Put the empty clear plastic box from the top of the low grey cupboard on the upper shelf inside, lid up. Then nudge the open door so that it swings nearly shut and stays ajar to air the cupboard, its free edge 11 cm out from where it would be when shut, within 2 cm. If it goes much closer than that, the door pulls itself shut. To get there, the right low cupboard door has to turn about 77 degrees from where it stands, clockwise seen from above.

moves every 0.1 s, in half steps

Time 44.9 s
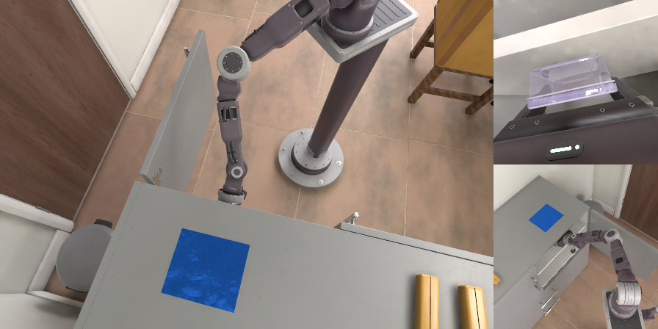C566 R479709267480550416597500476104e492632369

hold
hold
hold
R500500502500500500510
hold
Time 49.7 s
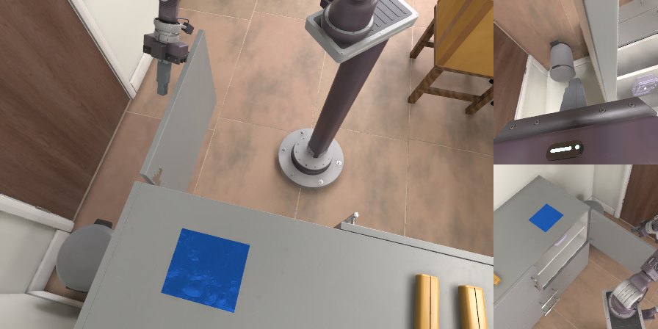C566 R436679384477581446592500460000e487577437

hold
R512500497500498500500
R526500496500496500500
R540500493500494500500
R549500490500492500500
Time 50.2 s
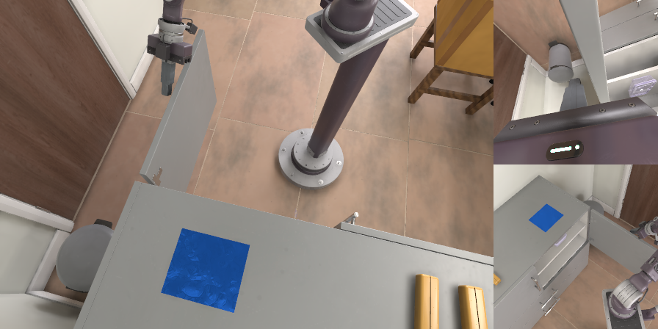C566 R439679384477581446592500462000e488575438

R563500485500488500500
R573500480500484500500
R582500473500480500500
R586500469500478498500
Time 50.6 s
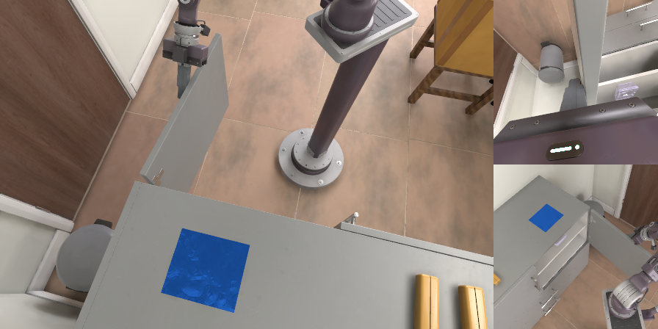C566 R453679380483581444596501471000e490572439

R585500463500476498500
R585500457498474498500
R585500453498474498500
R580500449500474500500
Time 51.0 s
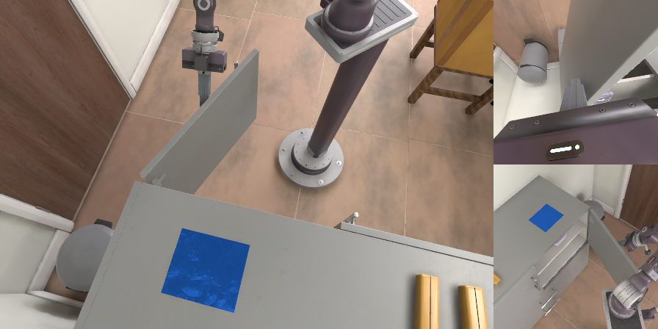C566 R470679372492581442599500487000e490570436

R574500446500476500500
R570500444500476500500
R564500443500478498500
R557500441500478498500
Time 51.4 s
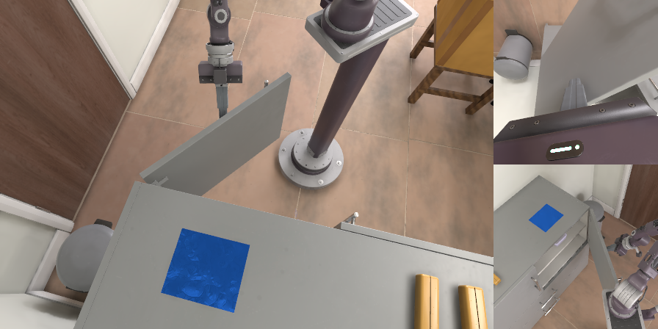C566 R483679361501581442600501503000e487569426

R552500442500480498500
R548500442500482500500
R540500443498484500500
R536498443498486500500
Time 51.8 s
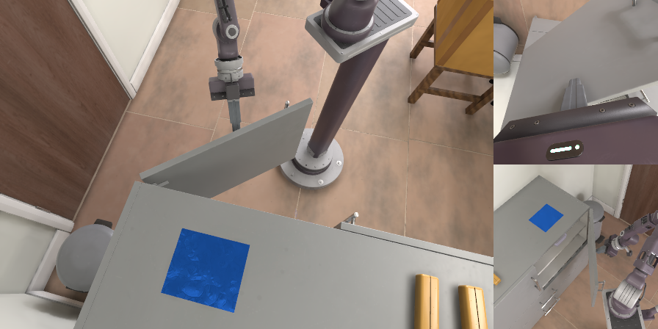C566 R493679350509581442599500515000e485568414

R530498445500490498500
R528500446500494500500
R522500448500496500500
R520500452
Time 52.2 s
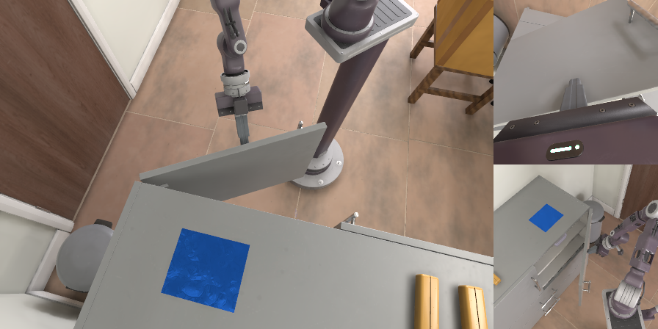C566 R498679340512581443598500520000e485568402

R516500455
R515500457498498500500
R511500459
R509500461
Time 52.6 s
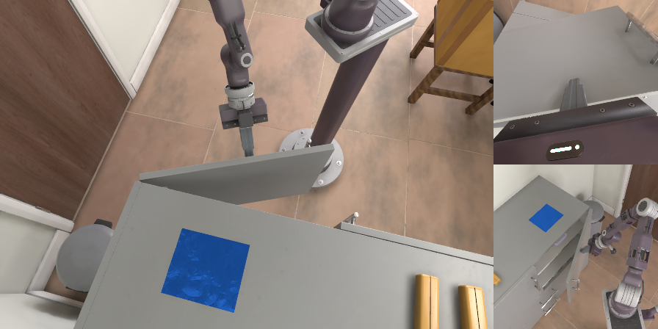C566 R501679332513581443598500522000e486568394

R509500465
R507500467
R506500471
R504500476
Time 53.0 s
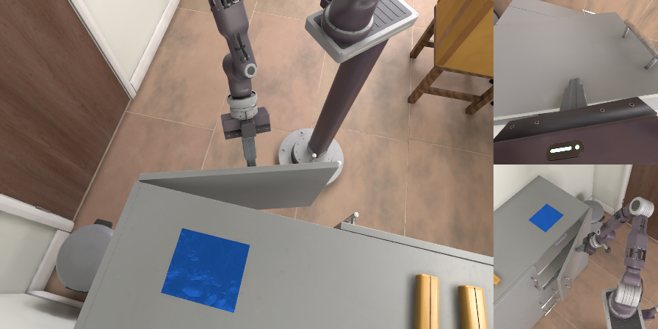C566 R503679324513581443598500522000e487569387

R502500480
R501500482
R503500486
R503500488
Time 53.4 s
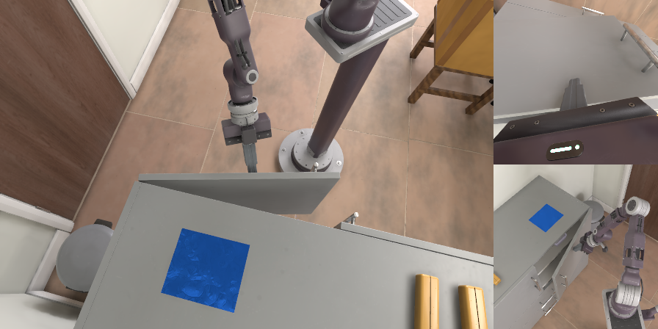C566 R503679320513581443598500522000e488569384

hold
hold
hold
R495494516500500500511
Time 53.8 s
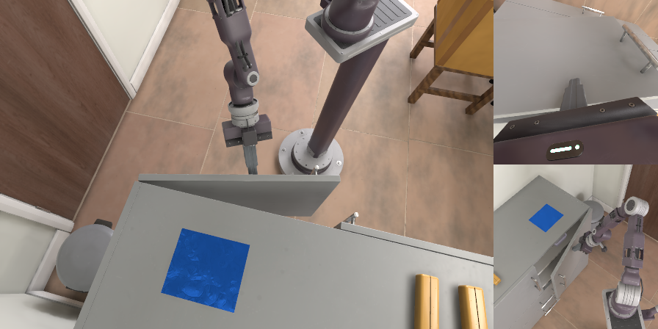C566 R503679320513581442598500522000e488569383

R491488535500500500540
R485478559500500500540
R484470576500500500540
R484464580500500500540
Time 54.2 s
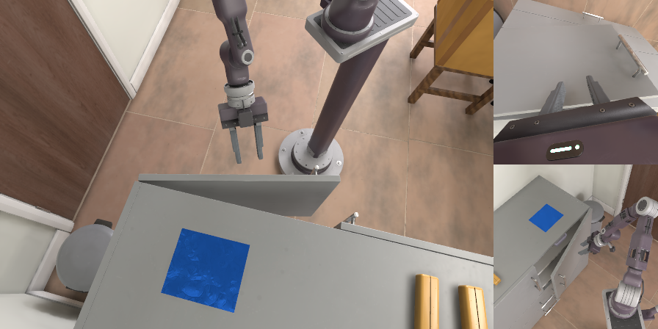C566 R500674332512581442598500521055e488565394

R486464571500500500540
R488472553500500500540
R493480535502500498525
R497490516
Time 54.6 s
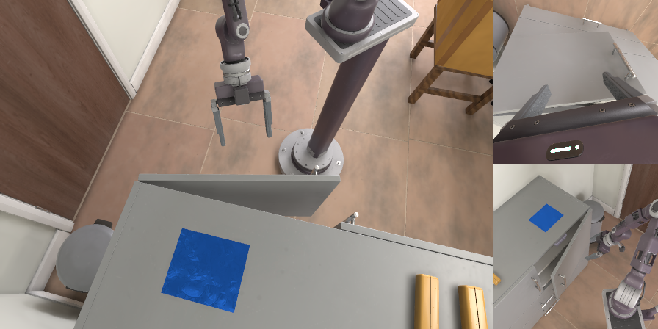C566 R498669341513581443598500521110e490560407

R498496504500500500500
hold
hold
hold
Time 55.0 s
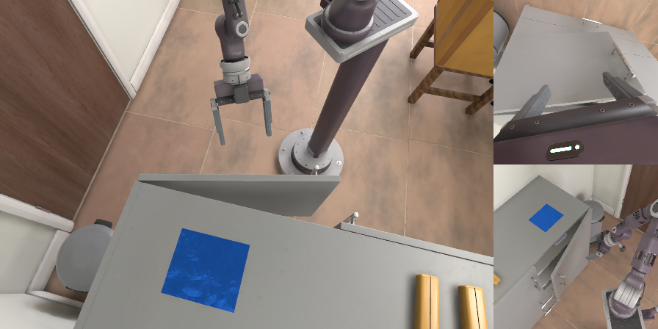C566 R498669342512581443598500521110e490559407

hold
hold
hold
hold
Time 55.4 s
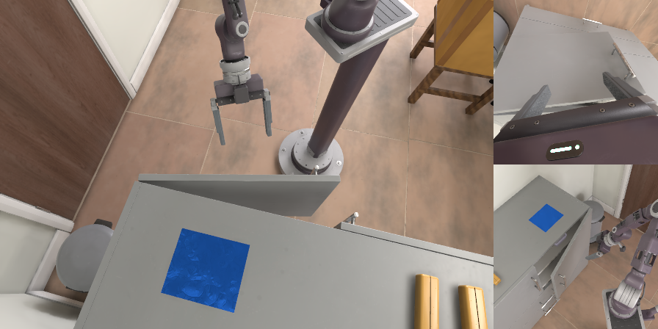C566 R498669341512581443598500521110e490559407

hold
hold
hold
hold
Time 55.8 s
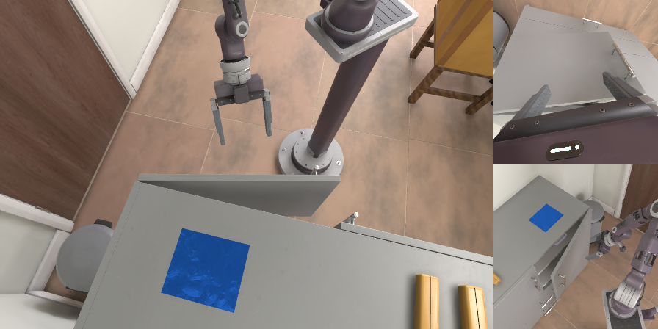C566 R498669341512581443598500521110e490559407

done
